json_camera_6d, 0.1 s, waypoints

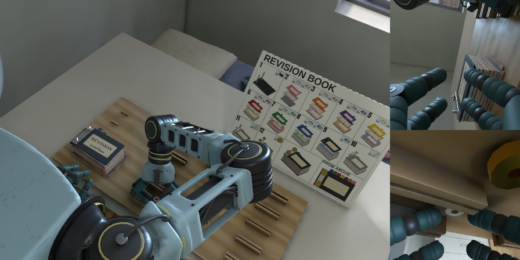R -106 205 968, -11 95 29, 99 10 4, 21, tips 19 -19 109, 19 19 109, -19 19 109, -19 -19 109. L -284 114 905, 51 -56 65, 1 76 64, 17, tips 19 17 131, 19 -16 131, -19 -16 131, -19 16 131. Base. Camera 897, 9 -64 -77
{"right": {"position": [-0.106, 0.205, 0.968], "rotation": [-0.010, -0.295, 0.956, 0.994, 0.102, 0.042], "gripper": 0.021, "thumb": [0.019, -0.019, 0.109], "index": [0.019, 0.019, 0.109], "middle": [-0.019, 0.019, 0.109], "ring": [-0.019, -0.019, 0.109]}, "left": {"position": [-0.284, 0.114, 0.905], "rotation": [0.858, 0.325, -0.398, 0.009, 0.764, 0.645], "gripper": 0.017, "thumb": [0.019, 0.017, 0.131], "index": [0.019, -0.016, 0.131], "middle": [-0.019, -0.016, 0.131], "ring": [-0.019, 0.016, 0.131]}, "base": [0.000, 0.000, 0.000]}

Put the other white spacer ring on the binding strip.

{"right": {"position": [-0.106, 0.205, 0.968], "rotation": [-0.007, -0.291, 0.957, 0.995, 0.095, 0.037], "gripper": 0.015, "thumb": [0.019, -0.014, 0.109], "index": [0.019, 0.014, 0.109], "middle": [-0.019, 0.014, 0.109], "ring": [-0.019, -0.015, 0.109]}, "left": {"position": [-0.284, 0.114, 0.905], "rotation": [0.858, 0.333, -0.391, 0.004, 0.757, 0.654], "gripper": 0.017, "thumb": [0.019, 0.017, 0.130], "index": [0.019, -0.016, 0.131], "middle": [-0.019, -0.016, 0.131], "ring": [-0.019, 0.017, 0.130]}, "base": [0.000, 0.000, 0.000]}
